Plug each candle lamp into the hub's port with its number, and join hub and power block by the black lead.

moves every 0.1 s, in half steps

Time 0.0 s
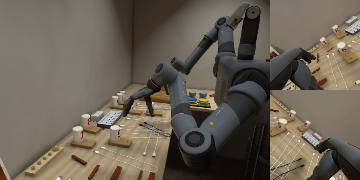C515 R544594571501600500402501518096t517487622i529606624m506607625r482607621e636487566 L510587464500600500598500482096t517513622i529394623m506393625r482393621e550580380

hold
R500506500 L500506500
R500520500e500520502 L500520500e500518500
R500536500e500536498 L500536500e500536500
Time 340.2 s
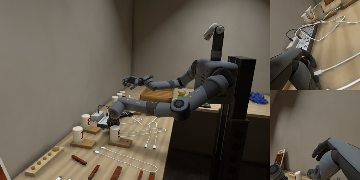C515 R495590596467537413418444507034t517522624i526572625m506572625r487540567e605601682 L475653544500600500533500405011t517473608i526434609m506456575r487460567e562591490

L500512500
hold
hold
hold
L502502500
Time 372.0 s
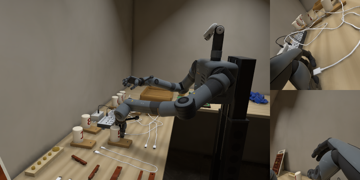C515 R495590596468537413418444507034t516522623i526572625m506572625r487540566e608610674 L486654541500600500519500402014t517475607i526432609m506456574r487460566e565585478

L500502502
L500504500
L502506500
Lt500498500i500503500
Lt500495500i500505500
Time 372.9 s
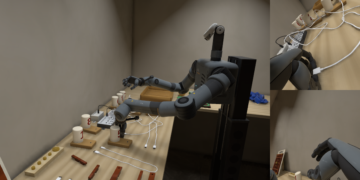C515 R495590596468537413418444507034t516522623i526572625m506572625r487540566e608610674 L486655541500600500519500402005t517470607i525439608m506456574r487460566e565585478

Lt500498501i500504501
Lt500502501i500502501
L502506498t500498499i500502498
Lt501494497i500506496m500500497r500500497
Lt501490496i499508495
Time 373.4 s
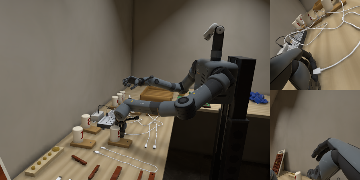C515 R495590596468537413418444507034t516522623i526572625m506572625r487540566e608610674 L486655541500600500519500402004t517469606i525441608m506456574r487459566e565585478

Lm500500497r500500497
Lt501490497i499509496m500500497r500500497
Lt502491497m500500497r500500497
Lm500500497r500500497
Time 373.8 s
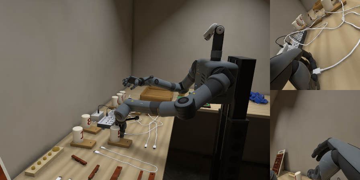C515 R495590596468537413418444507034t516522623i526572625m506572625r487540566e608610674 L486655541500600500519500402002t516468606i525442608m506456570r487459562e565585478

Lm500500497r500500497
hold
L500502498m500500497r500499498
L502488498
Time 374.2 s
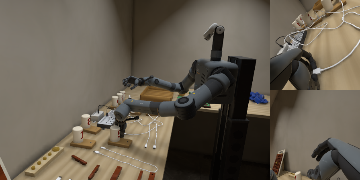C515 R495590596468537413418444507034t516522623i526572625m506572625r487540566e608610674 L486655541500600500519500402002t517468606i525441608m506456566r487459558e565585478

L502470498
L500446500i499510495m500499498r500499499
L500432502498500500500
L503440505492490500500
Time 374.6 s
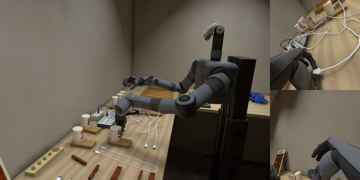C515 R495590596468537413418444507034t516522623i526572625m506572625r487540566e608610674 L487645541500600500519500402003t517468606i525442609m506455564r487458557e565581475

L504454509484476500500
L505464513478466501500
L506466517476458501500
L508468519471454500500
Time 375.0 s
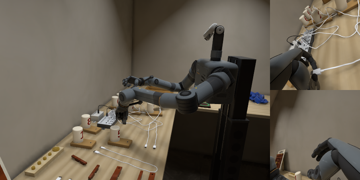C515 R495590596468537413418444507034t516522623i526572625m506572625r487540566e608610674 L487637542501599487538488408003t516468606i525442609m506455563r487458557e565575473

L507470523469450501500
L508472525470448503500e472478531
L509476523475450506500e476484530
L511476520490452519500e492494510
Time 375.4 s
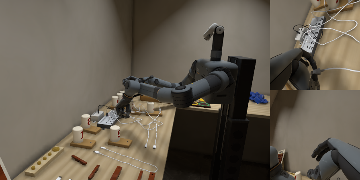C515 R495590596468537413418444507034t516522623i526572625m506572625r487540566e608610674 L489629547509594466572470437003t516468606i525442609m506455563r487458557e560571478

L514478517505456534500e513512485
L518478516513458540500
L518480516513458542500
L515482519513458542500
